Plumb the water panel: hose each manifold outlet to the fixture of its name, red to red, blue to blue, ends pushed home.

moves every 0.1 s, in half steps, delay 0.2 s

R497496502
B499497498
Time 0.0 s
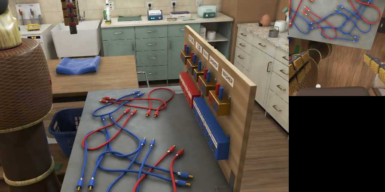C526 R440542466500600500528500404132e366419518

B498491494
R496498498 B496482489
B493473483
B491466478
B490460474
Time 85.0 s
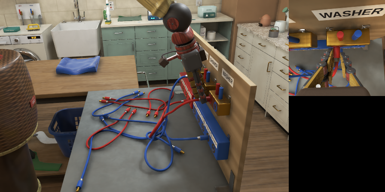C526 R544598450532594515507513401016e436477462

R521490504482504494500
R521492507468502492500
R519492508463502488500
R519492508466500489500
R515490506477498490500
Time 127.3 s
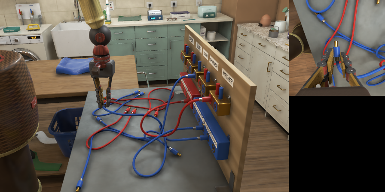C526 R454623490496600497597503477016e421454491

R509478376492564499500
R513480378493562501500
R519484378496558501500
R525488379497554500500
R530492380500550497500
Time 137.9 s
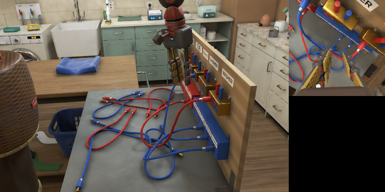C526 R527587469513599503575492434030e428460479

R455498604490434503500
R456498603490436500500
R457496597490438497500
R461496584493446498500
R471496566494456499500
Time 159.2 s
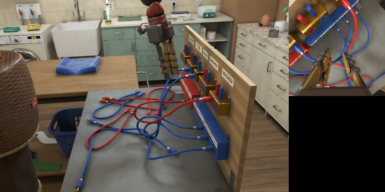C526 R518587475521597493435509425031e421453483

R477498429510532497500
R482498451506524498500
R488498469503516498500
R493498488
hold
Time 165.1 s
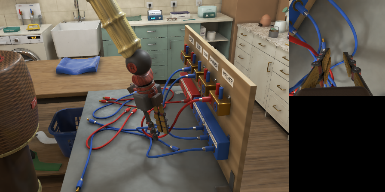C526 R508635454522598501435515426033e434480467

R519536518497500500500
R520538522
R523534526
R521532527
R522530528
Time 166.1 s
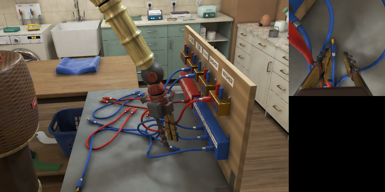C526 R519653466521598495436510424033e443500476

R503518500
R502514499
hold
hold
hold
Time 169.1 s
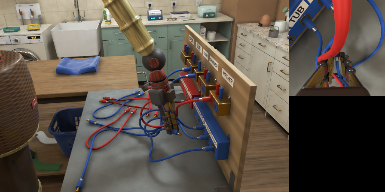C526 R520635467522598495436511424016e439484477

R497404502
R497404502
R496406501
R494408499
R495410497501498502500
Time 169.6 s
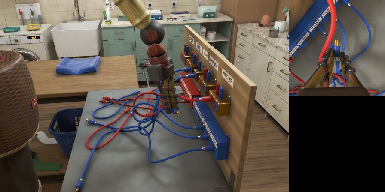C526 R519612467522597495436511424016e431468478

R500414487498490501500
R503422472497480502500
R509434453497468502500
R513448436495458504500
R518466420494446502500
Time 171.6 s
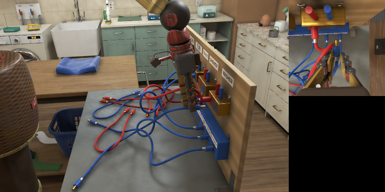C526 R533598435520598501507500400016e432473460

R524492504
R531490504498498501500
R531492504498498501500
R524496504
R514500505
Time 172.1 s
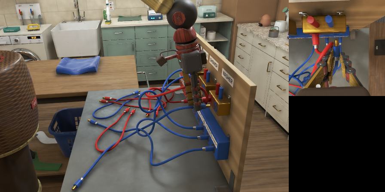C526 R538597436519598501509500400016e436478460

R510502503
R508502501
R508502501
R510496503
R510494503
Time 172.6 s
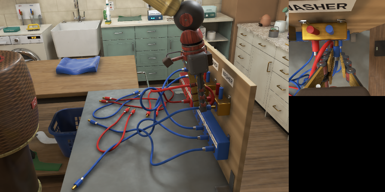C526 R541599436519598502509500400016e438481460

R508496504
hold
hold
R511496504495500497500
R519496505488500494500
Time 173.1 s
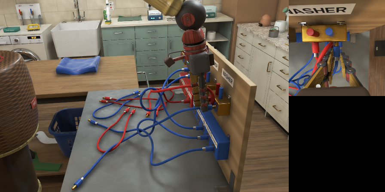C526 R542598436518598502509500400016e438482460

R528494506483500491500
R535494508481500489500
R535492508477500490500
R536492507481498489500
R534494504503498490500
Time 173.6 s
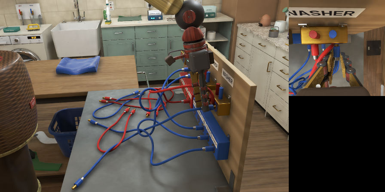C526 R543599437519597487508485401016e440484466

R531494501528498493500
R530494497542500495500
R530496497543502494500
R530496499539504492500
R530494502529504492500
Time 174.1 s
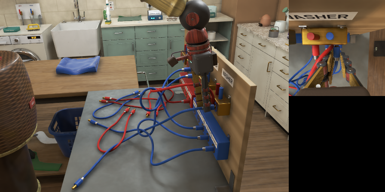C526 R544599436517598509511508401016e441490458

R531494507503504490500
R530494509473506488500
R530494512457504488500
R530494512455502487500
R529494511457500488500
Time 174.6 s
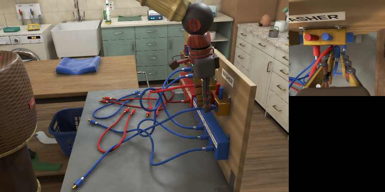C526 R544599436518598505509503400016e441489459

R529494508466500489500
R529494505493500491500
R528494501522500493500
R528494496539500495500
R528494496541502494500
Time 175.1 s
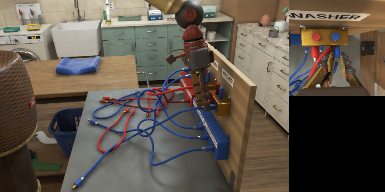C526 R544599437519598490509488401016e440485464

R527494499529504492500
R524492502518506494500
R517492505508506497500
R508492504
R507492505502504496500
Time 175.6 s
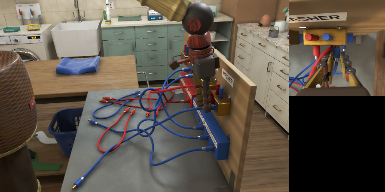C526 R544599436516598514510512401016e441492456

R505492503
hold
hold
R512492506491504492500
R521492507480504488500
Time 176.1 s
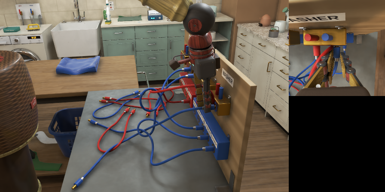C526 R544599436516598514510513401016e440490456

R525492509469504486500
R529492508463504488500
R532492508467502490500
R533492507480500490500
R532494503505498491500
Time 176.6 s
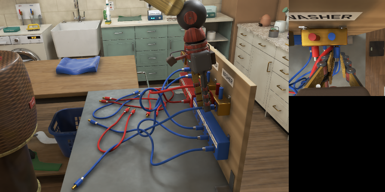C526 R544599437519598489508487401016e440485465

R532494498528500493500
R530494497541500494500
R530494497541504494500
R527492499527506492500
R522490503512506493500
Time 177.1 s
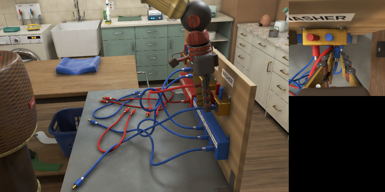C526 R544599436517598513511511401016e441492456

R514490505502506493500
R507490505502506496500
R505492503
R505492503502504496500
hold
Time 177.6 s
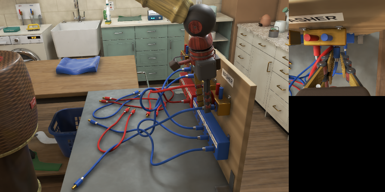C526 R544599436516597517510515402016e441492455

hold
R502492503499504496500
R500492503496504495500
R495492504489504496500
R490492503485504494500
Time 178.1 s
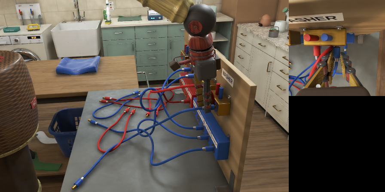C526 R544599436516597516510514402016e440490455

R484492502483504495500
R477492503486500498500
R472492499490500500500
R465492497493500501500
R467492493
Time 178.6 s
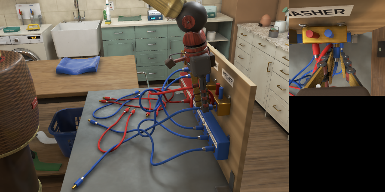C526 R541599436519598503509502400016e437481459

R469496489
R472500481
R475498471
R477496464
R480496462
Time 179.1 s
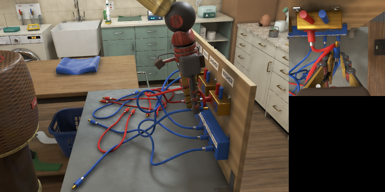C526 R534599431519598502508500400016e433476457

R488496459
R494496459
R496496462
R495496468
R498492478499500498500
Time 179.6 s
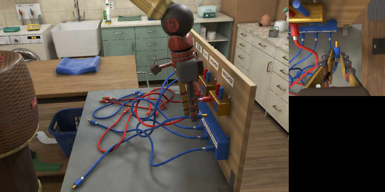C526 R531599420519598502508501400016e432477452

R497494487
hold
hold
hold
hold
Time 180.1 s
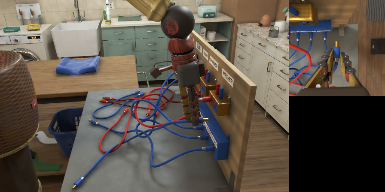C526 R532599417519598502508500400016e432478450

R496494508
R498494517
R501494530
R502494542
R504492553
R503492559
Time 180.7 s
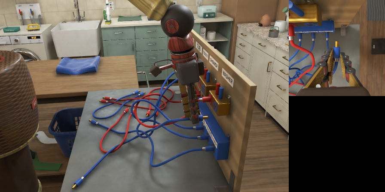C526 R532598422519598502508500400016e432477453

R500492556
R500494546
R500494533
R500496523
R499496511e512504503
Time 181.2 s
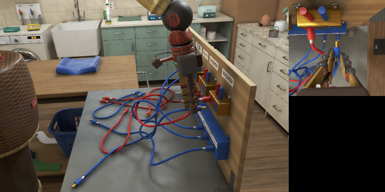C526 R533598434519598501508500400016e433474459

R497494505
hold
hold
hold
hold
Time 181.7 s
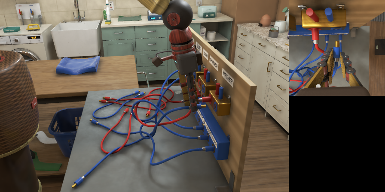C526 R533597436519598502508500400016e433474460

R510494503500498503500
R521492501499496506500
R527490502499496508500
R525492503498496507500
R520496502
R511502504
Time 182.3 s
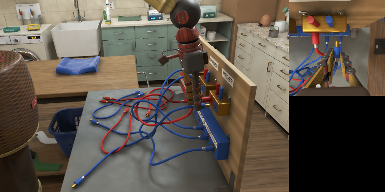C526 R538597435514599502511500401016e437481460

R507504505
R505504503500500500500
R507500502
R507496502
R504496502
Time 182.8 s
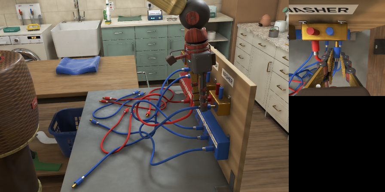C526 R542598436514599501512500401016e439485460

R504494502
hold
hold
R510494503495500497500
R515494503491500495500
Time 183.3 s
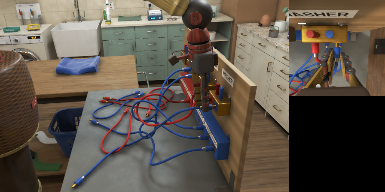C526 R543598436513599502512500401016e440486460

R522494506485500494500
R529494505481500492500
R528494506475500491500
R529492508477500490500
R529492505499500493500
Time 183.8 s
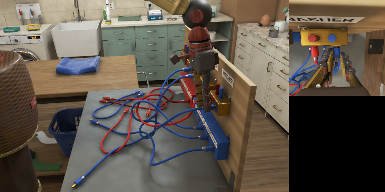C526 R544599436514598490511488401016e441487465

R528494501523498494500
R528494496539498495500
R528494496543498494500
R526494497542498495500
R523494500533500494500
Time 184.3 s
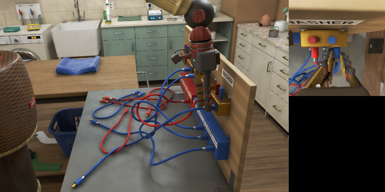C526 R545599436513599502511501401016e443495458

R521494504504502492500
R519494508477502490500
R519494511459502489500
R519494511456502489500
R519494508459500489500
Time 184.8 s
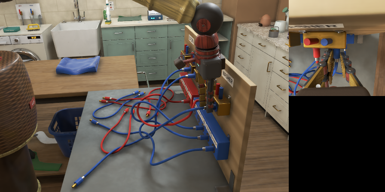C526 R546599436513599509511508401016e443495459

R518494506469498489500
R518494504495496491500
R519492498523496494500
R519492495540496496500
R518494496540500496500
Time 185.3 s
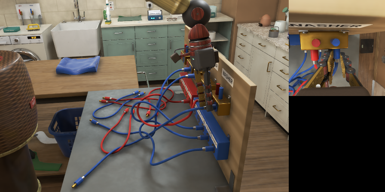C526 R546599437515598487511485402015e442490464

R514492499529500495500
R511492501516500495500
R505492503506502498500
R498494504502502499500
R495494504
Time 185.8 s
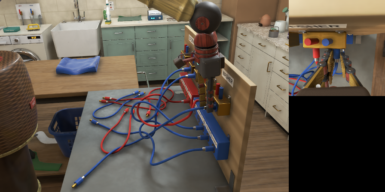C526 R546599436512598514512512402015e443496456

hold
hold
R497494502500500500515
hold
hold
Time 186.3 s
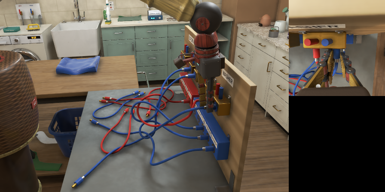C526 R546599436512598514511513401015e442494456

hold
hold
R494496502
hold
hold
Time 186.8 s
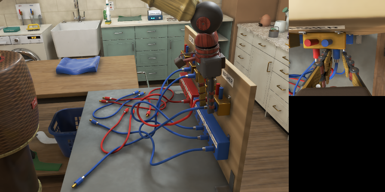C526 R546599436512598514511513401031e442494456

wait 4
R495496504
hold
hold
hold
R494486502499500498500
R492474499
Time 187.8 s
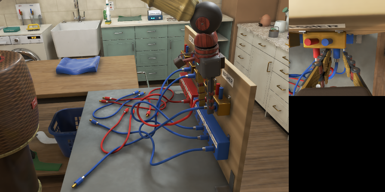C526 R546599436512598514511513401031e442494456

R488458497497502500500
R478450494496506501500
R464448496494516499500
R445454495496528498500
R424470496496542498500
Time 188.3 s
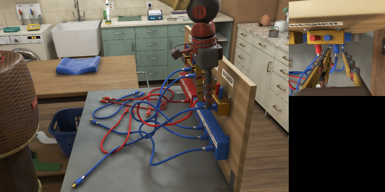C526 R542590434514599510506510401031e437482457

R406486497496552498500
R395504499496560498500
R391516497494564499500
R389528498496566501500
R393534500496566501500
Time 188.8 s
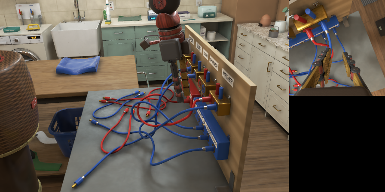C526 R518588433519598499459507409031e422459460

R395542499496564501500
R395546499496562501500
R395546499497562502500
R395546499497564502500
R395548499496564501500
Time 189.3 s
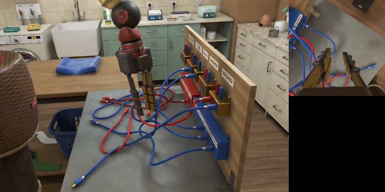C526 R491600432514598486416505446031e414453463

R393548500494564502500
R395546499495564504500
R396546500497562502500
R396548500497562502500
R398546499498560504500
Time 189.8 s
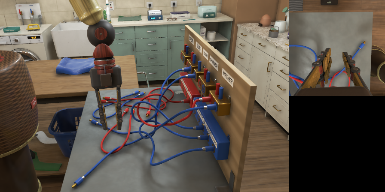C526 R464613432502598478400502499031e410455464

R412540498498554504500
R428532498497544502500
R450520501497532502500
R464512503498520501500
R481504502500510500500
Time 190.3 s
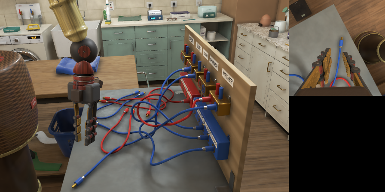C526 R443623431490597478409500542031e408461462

Re537494489
hold
hold
hold
hold
R498498501
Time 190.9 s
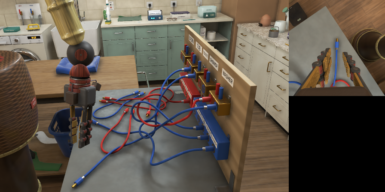C526 R441624431489597478411500546031e408461461

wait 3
R498510501501502502500
R499528498501504504500
R499554496503508508500
R502572493505510509500
R498586491506510511500
R496590488506508508500
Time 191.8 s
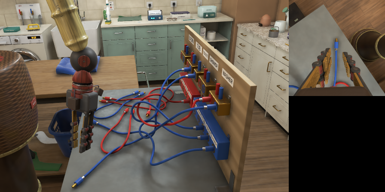C526 R442633430484597481413496549031e416471458

R490580490504506505500
R487566493501504502500
R486548495
R489532499
R494518499
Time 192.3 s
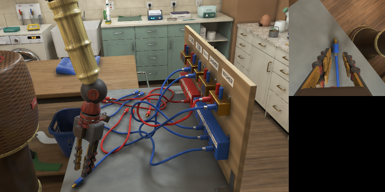C526 R440654427477596486417488554031e423490451

R494510499
hold
hold
hold
R502498499
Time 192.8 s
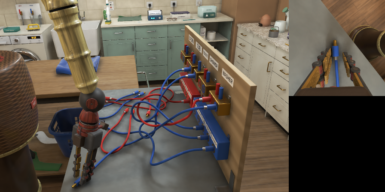C526 R439658427477596486417489554031e424492451

R503498498500500500469
hold
hold
hold
hold
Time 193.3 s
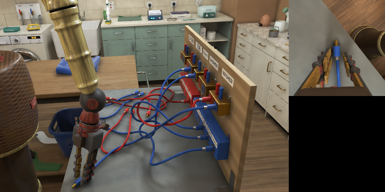C526 R440659426478596486417489554029e424493450

hold
R498496501
hold
hold
hold
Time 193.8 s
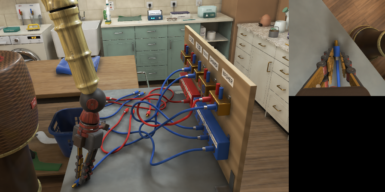C526 R440659426477596486417489554016e424493450

hold
hold
R500490503
R501480504500498500500
R505468506503494500500
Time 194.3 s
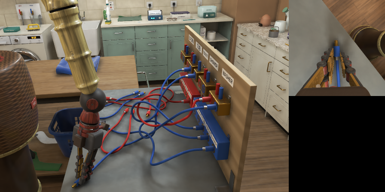C526 R440658426477596486417488554016e424492450

R509456508506488501500
R517442512507478499500
R525432516510468500500
R534426521511454501500
R545424525513440500500
